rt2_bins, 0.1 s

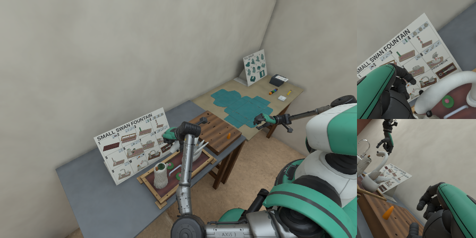R 377 -404 93, 49 58 -64, 42 49 76, 13, tips 18 27 107, 17 67 108, 7 43 74, -10 40 66, -22 39 59. L 542 178 230, -1 -2 -100, -100 4 1, 50, tips 15 -2 124, 15 -91 125, 6 -44 74, -10 -40 66, -22 -39 60. Base. Camera 158 558 889, 51 -53 -67, -69 -72 4

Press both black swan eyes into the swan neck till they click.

0 128 128 128 128 128 128 219 128 128 128 128 128 128 128 128 128 128 128 128 128 128 128 128 128 121 128 128 128 122 128 128 128 128 128 128 128 128 128 128 128 128 128 128 128 128 128 128
